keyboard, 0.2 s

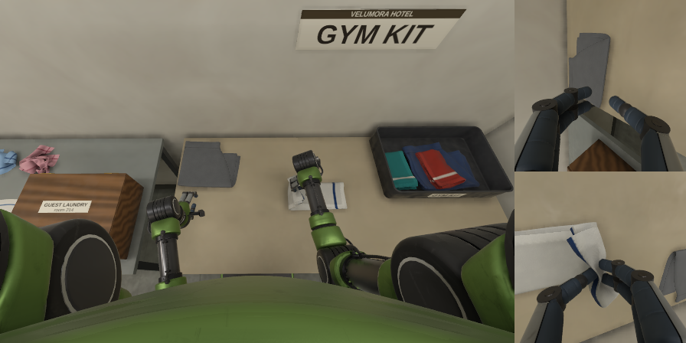R 176 906 361, -27 96 0, -96 -27 0, 2, tips 0 -12 144, 12 6 146, -12 7 146. L -259 842 277, 7 74 67, 1 67 -74, 25, tips 0 21 145, 12 -20 147, -12 -20 146. Base. Head 0 64. Camera 1028, 0 90 44, 100 0 0

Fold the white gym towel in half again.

R> d13 r6 j1 x2 L> x1
